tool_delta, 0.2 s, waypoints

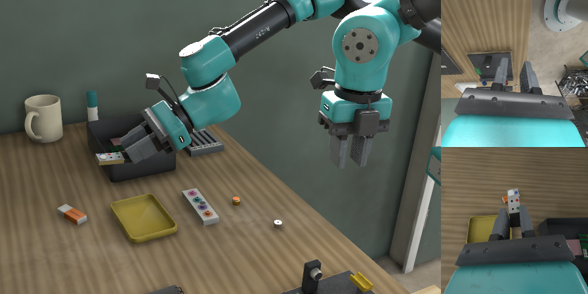R -152 464 895, -82 43 -37, -49 -20 85, 21. L 217 391 752, 0 100 -1, 97 0 23, 26. Camera 1421, 2 45 89, 100 -3 0

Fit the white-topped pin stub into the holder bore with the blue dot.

R523479527446493541479 L500500500500500500500
